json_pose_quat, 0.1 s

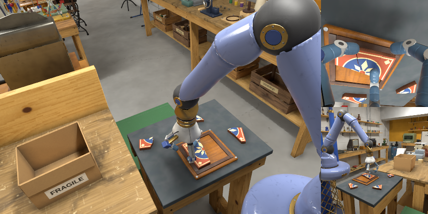R 443 168 45, 6 2 -100, 97 -22 6, 55, tips 0 -35 137, 31 18 137, -31 18 137. Base. Camera -45 410 693, 74 -26 -63, -42 -90 -12
{"arm": {"position": [0.443, 0.168, 0.045], "rotation": [0.013, 0.780, 0.624, 0.030], "gripper": 0.055, "thumb": [0.000, -0.035, 0.137], "index": [0.031, 0.018, 0.137], "middle": [-0.031, 0.018, 0.137]}, "base": [0.000, 0.000, 0.000]}

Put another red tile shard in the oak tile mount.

{"arm": {"position": [0.490, 0.206, 0.043], "rotation": [0.011, 0.691, 0.722, 0.019], "thumb": [0.000, -0.036, 0.137]}}
